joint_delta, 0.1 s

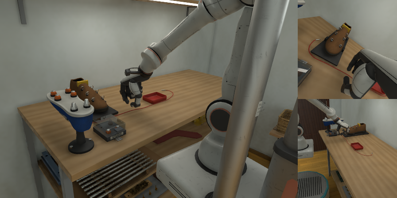R joints -11 -8 137 -24 18 20, 519 88 48, 0 0 -100, 100 4 0, 11, tips 24 44 155, 25 90 156, 9 62 106, -14 57 94, -30 56 84. Torso joints 390. Base. Camera -251 546 445, 75 -55 -37, -58 -82 4

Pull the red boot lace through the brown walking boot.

R509529491543472457500t500500500i500500500m500500500r500500500l500500500 B500500500
